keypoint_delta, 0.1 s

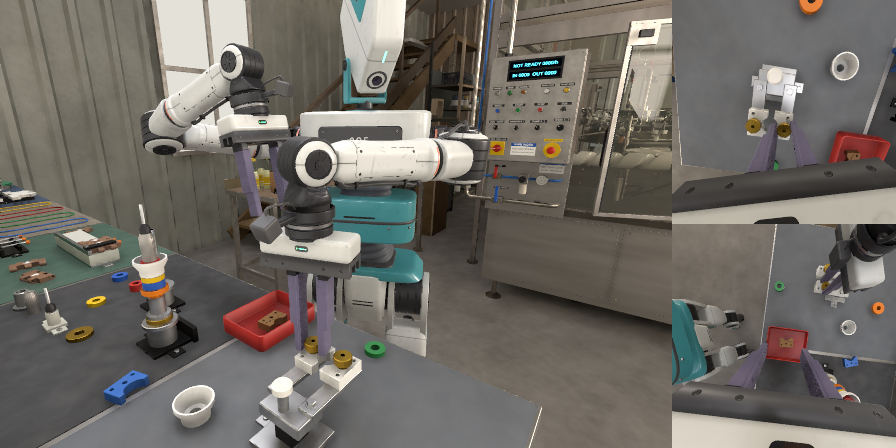R -125 154 657, 16 98 -13, -63 0 -78, 61. L -37 307 446, 0 100 0, -93 0 37, 25. Base. Camera 405, 0 28 96, 100 1 0

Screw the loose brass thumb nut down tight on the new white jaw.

R500500500 L500500500524500493476500507 B500500500
